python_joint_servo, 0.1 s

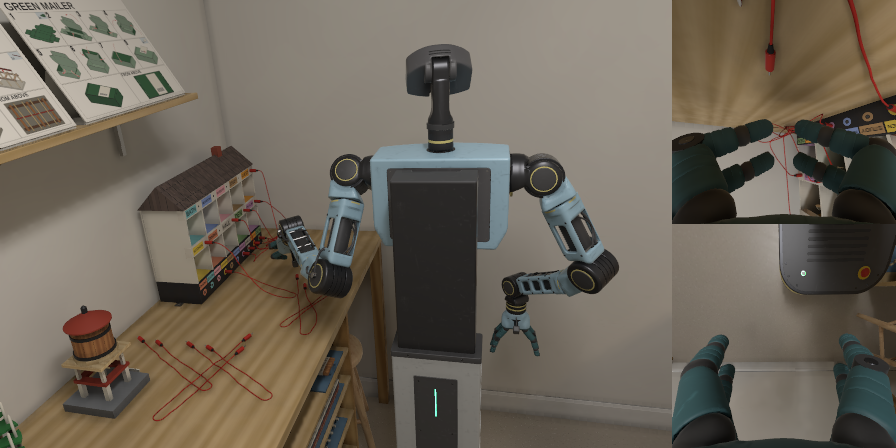R joints -6 32 -44 91 20 -64 -48, 264 -200 658, 0 0 -100, 0 100 0, 112, tips 19 -66 131, 19 66 131, -19 66 131, -19 -66 131. L joints -35 4 49 126 33 -56 -97, 306 541 934, 63 36 -69, -49 87 1, 18, tips 19 17 109, 19 -17 109, -19 -17 109, -19 17 109. Torso joints 791. Base. Camera -1249 -124 1681, 89 28 -36, 27 -96 -8
right.servo_j([-0.111, 0.565, -0.774, 1.582, 0.344, -1.115, -0.843])
right.gripper.move(0.112)
right.move_thumb(0.019, -0.066, 0.131)
right.move_index(0.019, 0.066, 0.131)
right.move_middle(-0.019, 0.066, 0.131)
right.move_ring(-0.019, -0.066, 0.131)
left.servo_j([-0.612, 0.061, 0.852, 2.205, 0.582, -0.973, -1.695])
left.gripper.move(0.018)
left.move_thumb(0.019, 0.017, 0.109)
left.move_index(0.019, -0.017, 0.109)
left.move_middle(-0.019, -0.017, 0.109)
left.move_ring(-0.019, 0.017, 0.109)
torso.move(0.791)
base.move(0.000, 0.000, 0.000)

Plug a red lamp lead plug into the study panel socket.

left.servo_j([-0.681, 0.091, 0.806, 2.136, 0.725, -0.874, -1.844])
